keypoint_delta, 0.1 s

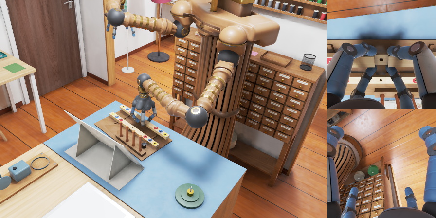R -279 883 2224, -1 100 0, 34 1 94, 195, tips 0 -110 179, 109 0 179, 0 109 179, -109 0 179. L -62 1153 1489, 0 100 0, 100 0 2, 43, tips 0 32 178, 30 2 178, -1 -31 178, -30 -2 179. Base. Camera 1204, 3 58 81, 100 -5 0

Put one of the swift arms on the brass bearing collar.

R500500500500500501500500501 L509464489483501493512500490t500495498i492497497m503507497r510505496 B500500500
